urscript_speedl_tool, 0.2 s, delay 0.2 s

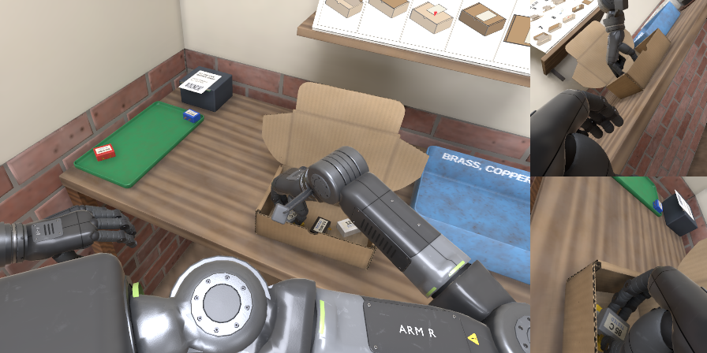R 79 569 510, 14 98 11, -61 1 79, 23, tips 15 26 124, 24 65 126, 6 65 125, -10 43 56, -22 42 51. L -245 552 392, 39 85 34, -81 50 -31, 60, tips 15 -10 125, 21 -84 125, 4 -84 125, -13 -85 121, -28 -87 109. Base. Camera 614, 3 68 74, 100 -4 0

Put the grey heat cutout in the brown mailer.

speedl(in_tool([0.000, 0.000, 0.000, 0.00, 0.00, 0.00]), a=5) # right
rq_move(185) # right
set_thumb([-0.001, -0.020, 0.003]) # right
set_index([0.000, 0.008, 0.002]) # right
set_middle([0.000, 0.008, 0.002]) # right
set_ring([0.000, 0.000, 0.000]) # right
set_little([0.000, 0.000, 0.000]) # right
speedl(in_tool([0.000, 0.000, 0.000, 0.00, 0.00, 0.00]), a=5) # left
rq_move(96) # left
set_thumb([0.000, 0.000, 0.000]) # left
set_index([0.000, 0.000, 0.000]) # left
set_middle([0.000, 0.000, 0.000]) # left
set_ring([0.000, 0.000, 0.000]) # left
set_little([0.000, 0.000, 0.000]) # left
set_base([0.000, 0.000, 0.00])
